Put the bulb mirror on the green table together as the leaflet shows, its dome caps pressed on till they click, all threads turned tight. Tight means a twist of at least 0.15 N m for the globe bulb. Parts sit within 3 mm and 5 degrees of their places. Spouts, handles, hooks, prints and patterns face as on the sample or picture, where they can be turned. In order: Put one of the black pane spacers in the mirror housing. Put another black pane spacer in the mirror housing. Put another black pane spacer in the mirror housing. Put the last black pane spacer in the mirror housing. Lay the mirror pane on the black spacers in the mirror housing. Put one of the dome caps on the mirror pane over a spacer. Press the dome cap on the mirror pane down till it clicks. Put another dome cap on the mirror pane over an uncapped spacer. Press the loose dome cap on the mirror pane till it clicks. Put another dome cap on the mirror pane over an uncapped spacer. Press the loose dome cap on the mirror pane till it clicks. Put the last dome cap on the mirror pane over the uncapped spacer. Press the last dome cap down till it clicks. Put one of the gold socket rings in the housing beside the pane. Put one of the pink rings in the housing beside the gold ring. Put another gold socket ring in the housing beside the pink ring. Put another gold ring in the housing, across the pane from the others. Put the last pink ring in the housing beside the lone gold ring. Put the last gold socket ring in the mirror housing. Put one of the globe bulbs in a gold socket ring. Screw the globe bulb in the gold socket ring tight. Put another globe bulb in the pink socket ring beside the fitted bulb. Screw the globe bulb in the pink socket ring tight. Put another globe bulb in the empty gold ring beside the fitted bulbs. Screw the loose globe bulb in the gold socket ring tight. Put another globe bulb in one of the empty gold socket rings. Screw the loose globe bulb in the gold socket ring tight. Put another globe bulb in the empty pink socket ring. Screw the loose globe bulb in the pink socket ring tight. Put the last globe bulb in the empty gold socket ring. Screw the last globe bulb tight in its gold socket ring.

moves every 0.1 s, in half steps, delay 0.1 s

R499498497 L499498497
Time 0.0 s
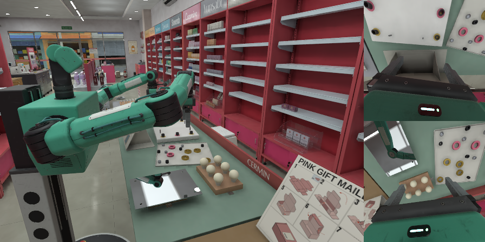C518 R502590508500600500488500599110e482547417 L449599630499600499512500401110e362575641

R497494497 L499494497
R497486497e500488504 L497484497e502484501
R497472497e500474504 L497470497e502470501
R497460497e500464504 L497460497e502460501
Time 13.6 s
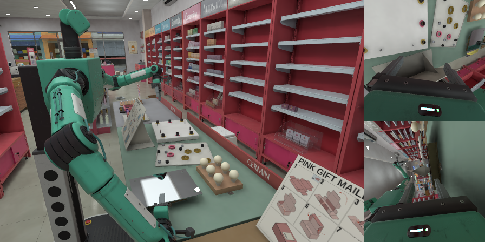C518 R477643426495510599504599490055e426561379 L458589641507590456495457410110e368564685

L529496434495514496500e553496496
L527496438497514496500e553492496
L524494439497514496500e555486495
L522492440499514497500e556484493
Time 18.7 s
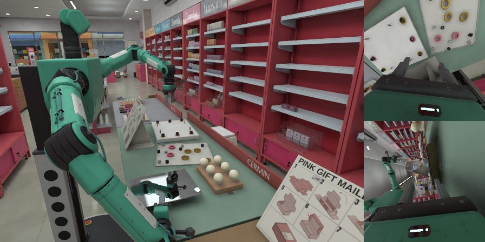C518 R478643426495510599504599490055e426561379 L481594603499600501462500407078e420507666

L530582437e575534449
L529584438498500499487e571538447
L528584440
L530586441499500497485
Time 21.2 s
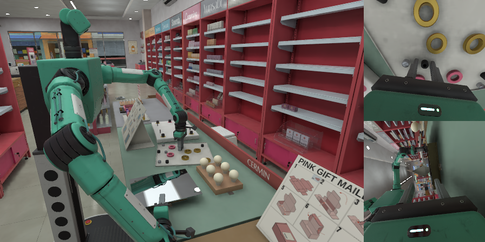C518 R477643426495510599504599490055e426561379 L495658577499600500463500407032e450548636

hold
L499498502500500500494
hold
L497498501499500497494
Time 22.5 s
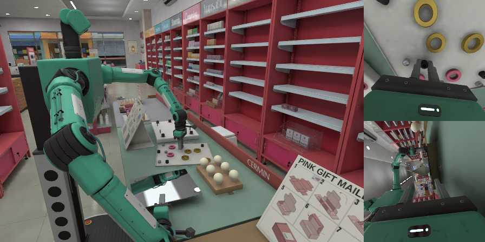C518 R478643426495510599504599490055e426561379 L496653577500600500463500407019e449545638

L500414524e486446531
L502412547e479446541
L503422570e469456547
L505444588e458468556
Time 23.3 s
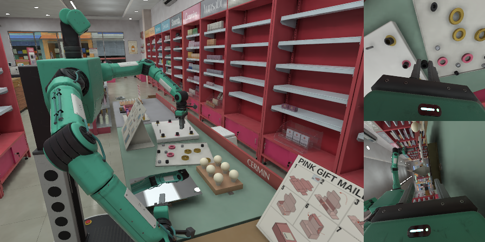C518 R477643426495510599504599490055e426561379 L498631612499600499463499407019e434531659

L508500610e463508536
L509498608e469508529
L509500608e470508526
L509500608e475510521
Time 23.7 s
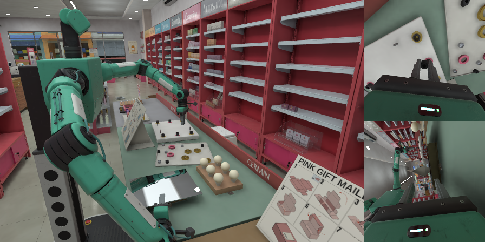C518 R477643426495510599504599490055e426561379 L500632632499600499463499407019e425532666

L508500610e478512518
L508500610e479516517
L509500608e486518511
L508502610e493516506
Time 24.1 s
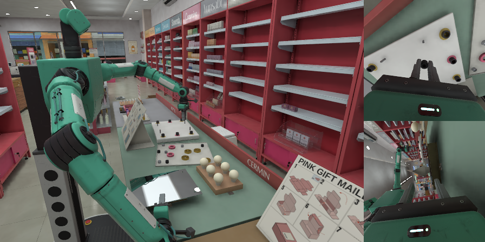C518 R477643426495510599504599490055e426561379 L503632659499600499463499407019e420535671

L509500608e497516501
L508504605e502520496
L507510603e509526491
L505520588
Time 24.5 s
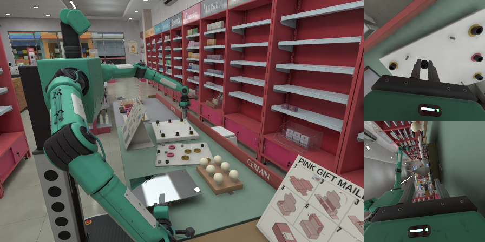C518 R477643426495510599504599490055e426561379 L504634682499600499463499407019e420539671

L503528568
L503532541
L501532521
L499520506
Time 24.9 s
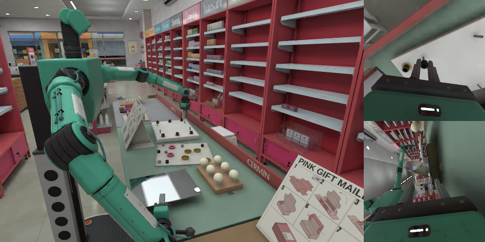C518 R477643426495510599504599490055e426561379 L505641690499600500463499407019e423546668

L497506501
hold
hold
hold
hold
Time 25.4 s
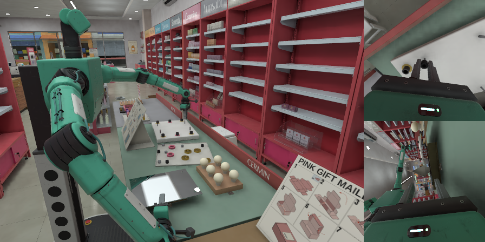C518 R477643426495510599504599490055e426561379 L505641690500600500463500407019e423547667

L498498499
hold
L498498499
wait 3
L493504501
L488512501
L489518499
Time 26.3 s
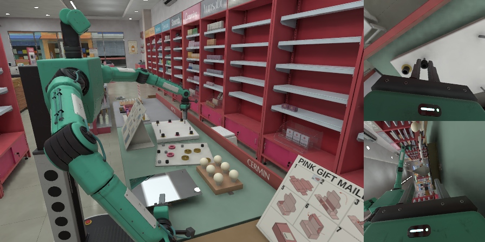C518 R477643426495510599504599490055e426561379 L504642690500600500463500407019e423548668

L494520499
L498526499
L498528499
L498524499
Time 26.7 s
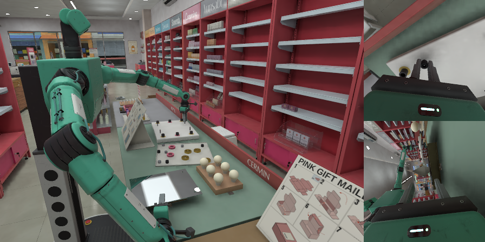C518 R477643426495510599504599490055e426561379 L504648690499600500463500407019e424551666

L497518501
L497508501
L497502501
hold
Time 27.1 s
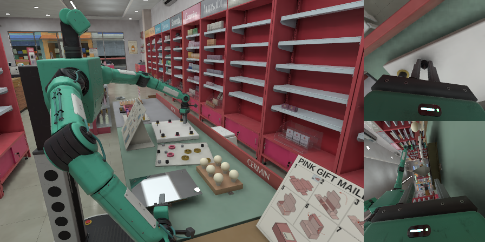C518 R477643426495510599504599490055e426561379 L504650690500600500463500407019e424553665

hold
L497502501500500500511
hold
hold
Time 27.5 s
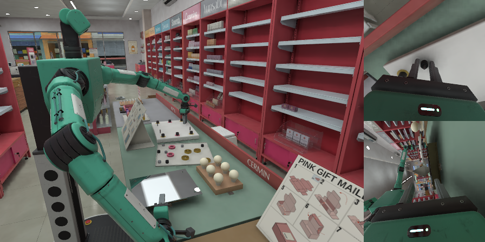C518 R477643426495510599504599490055e426561379 L504651690500600500463500407030e425554665

hold
L496486498
L496466498e499478506
L498442495e497460512
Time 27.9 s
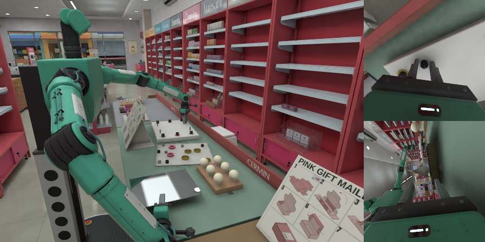C518 R477643426495510599504599490055e426561379 L504646690500600500463500407030e424551666

L502420486e491452515
L508420464e493450510
L514438432
L520462410
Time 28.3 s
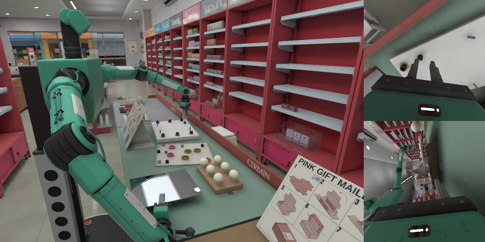C518 R477643426495510599504599490055e426561379 L506633682500600500463500407030e422540669

L524484401
L526498397e536490470
L525502395
L524502396
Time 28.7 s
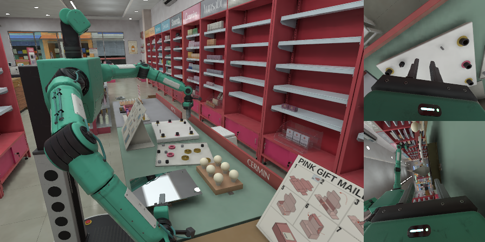C518 R478643426495510599504599490055e426561379 L513631657500600500463500407030e428537665

L523502398
L524500397e545502457
L524502397e548496450
L525502399
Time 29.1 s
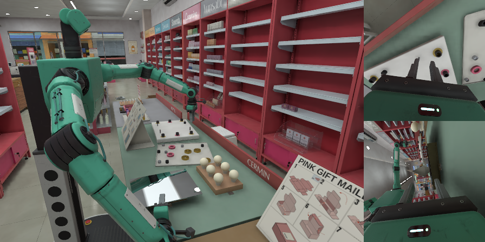C518 R478643426495510599504599490055e426561379 L519632634500600500463500407030e436537656

L525500399
L523502400
L523502398e546506435
L525506399
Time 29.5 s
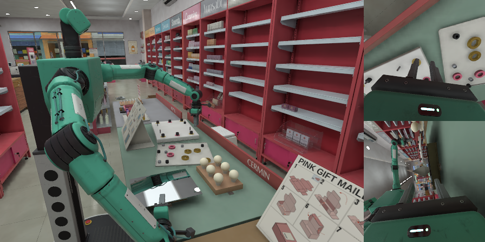C518 R477643426495510599504599490055e426561379 L525633611500600500463500407030e446538644

L525510399
L520524410500502500503
L518536424e531532429
L514548442
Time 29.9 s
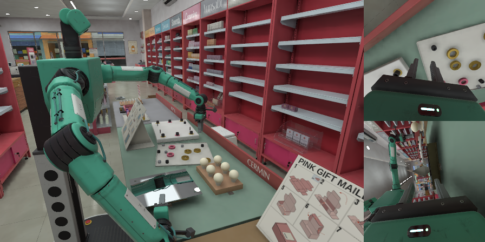C518 R478643426495510599504599490055e426561379 L530638594499600500463500407033e453543629

L510558460
L505558476
L501548489
L497532496
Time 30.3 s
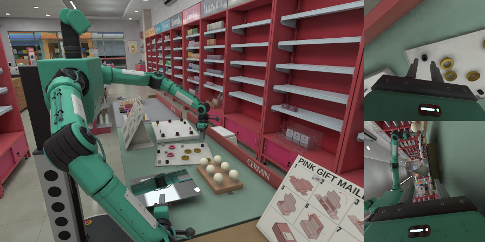C518 R478643426495510599504599490055e425561379 L532650588499600500462500407033e456552621

hold
L497500501
hold
hold
L496510503
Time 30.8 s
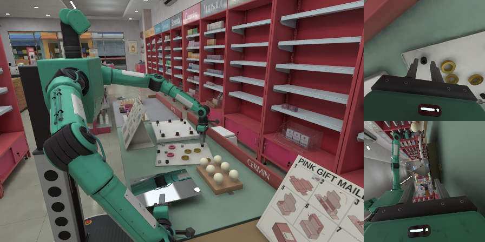C518 R477643426495510599504599490055e425561379 L532652588500600500462500407033e456554620

L496522505
L496526505
L496522503
L496514503
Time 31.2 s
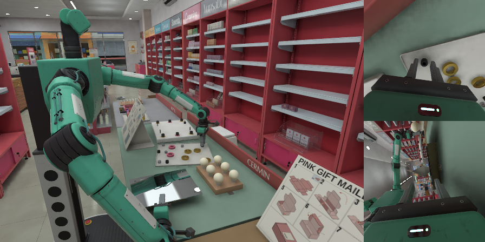C518 R477643426495510599504599490055e425561379 L532657588499600500462500407033e455558618

hold
hold
L497496501500498500494
hold
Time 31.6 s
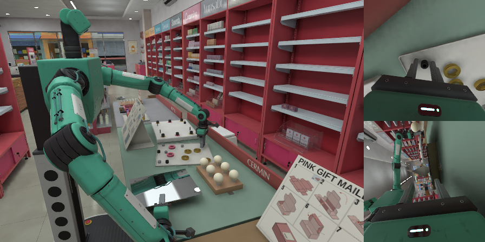C518 R477643426495510599504599490055e425561379 L532658588500600500463500407033e455558618

L497498501498500499494
hold
L496498503500500500494
hold
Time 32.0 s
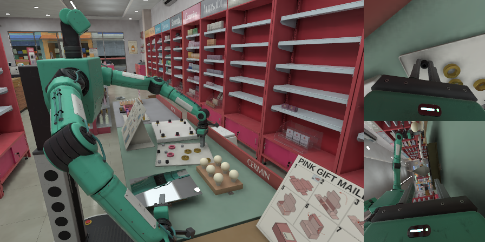C518 R477643426495510599504599490055e425561379 L532658588500600500463500407020e455558618

hold
hold
L497498501500500500494
L497494501
L496478500e505484498
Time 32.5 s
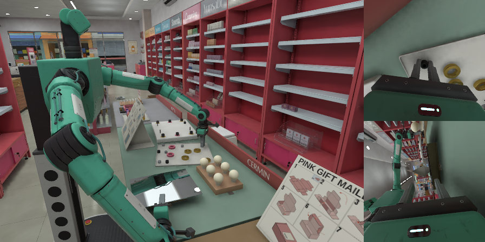C518 R478643426495510599504599490055e425561379 L532657588499600500463500407019e455558618

L495456502
L491430509
L483414518
L468410536e482430562
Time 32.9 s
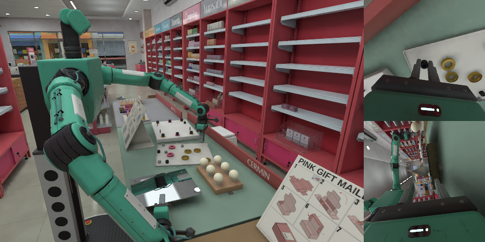C518 R478643426495510599504599490055e425561379 L529642591500600500463500407019e454548626

L452420550e472434573
L439444564e460446581
L430466573e451460581
Re507504503 L426484578e447474579
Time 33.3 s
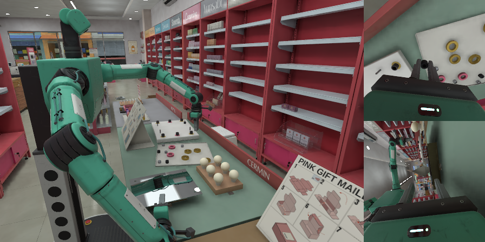C518 R477643426495510599504599490055e426561379 L518632602500600500463500407019e446534644

L425494580500500500500e442484577
L424500582e440488571
L425498580e438488566
L425500580e436490561
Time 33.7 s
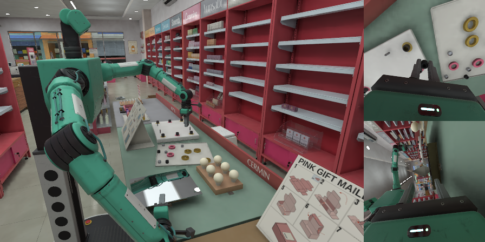C518 R477643426495510599504599490055e426561379 L502631620500600500463500407019e432530661

L426502578e429508562
L428500579e417520565
L427500581e418512557
L425502580e417504550
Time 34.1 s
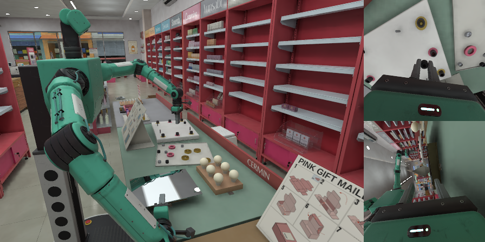C518 R477643426495510599504599490055e426561379 L486632637500600500463500407019e414532675

L428500579e418502543
L426500578e410512542
L428500579e408518536
L425502580
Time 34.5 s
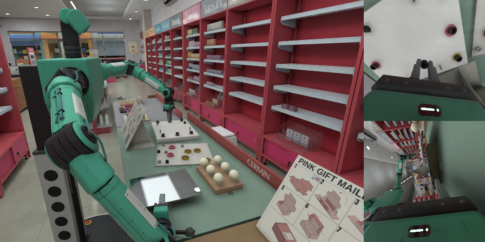C518 R477643426495510599504599490055e426561379 L470632654500600500463500407019e393534684

L428500579
L429502577
L430510573
L442520563
